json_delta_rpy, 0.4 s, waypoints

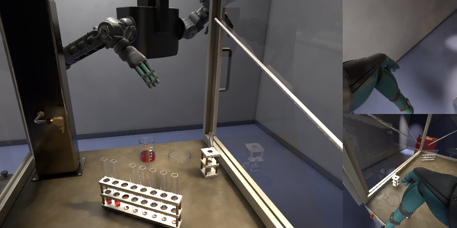R 436 -326 297, 9 47 -88, 98 -20 -1, 96, tips 15 -12 123, 21 106 124, 4 106 125, -13 107 122. L 364 148 445, 1 -12 -99, -67 -74 9, 96, tips 15 12 123, 21 -106 124, 4 -106 125, -13 -107 122. Camera 1180 -842 501, -71 60 -36, 64 77 0

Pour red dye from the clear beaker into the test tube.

{"right": {"position": {"x": 4.5, "y": -11.8, "z": -18.3}, "rotation": {"roll": 1.3, "pitch": -0.5, "yaw": -1.5}, "grip": 0.98, "thumb": {"thumb_x": 0.0, "thumb_y": 5.0, "thumb_z": 1.0}, "index": {"index_x": 0.0, "index_y": -5.0, "index_z": 1.0}, "middle": {"middle_x": 0.0, "middle_y": -5.0, "middle_z": 0.0}, "ring": {"ring_x": 0.0, "ring_y": -5.0, "ring_z": 0.0}}, "left": {"position": {"x": 0.1, "y": 0.1, "z": 0.1}}}
